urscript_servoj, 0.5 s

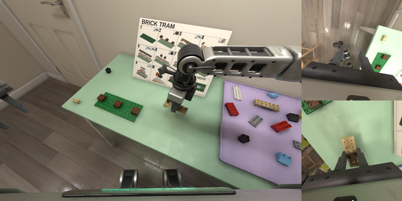R joints 83 36 -93 115 -98 86 22, 371 -106 84, 0 -1 -100, 85 -53 0, 30. L joints 73 101 -68 128 96 -92 94, 280 399 170, 0 0 -100, 91 -41 0, 46. Torso joints 355. Base. Head -1 53. Camera 114 -1 460, 61 -1 -80, -1 -100 0
servoj([1.4532, 0.6341, -1.6314, 2.0139, -1.7131, 1.5022, 0.3799]) # right
rq_move(185) # right
servoj([1.2747, 1.7546, -1.1886, 2.2408, 1.6671, -1.6094, 1.6439]) # left
rq_move(148) # left
set_torso([0.355])
set_base([0.000, 0.000, 0.0000])
set_head([-0.0126, 0.9202])

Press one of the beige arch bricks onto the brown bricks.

servoj([1.4406, 0.2062, -1.6141, 1.6662, -1.7131, 1.5187, 0.3787]) # right
rq_move(255) # right
set_base([0.000, 0.000, -0.0003])
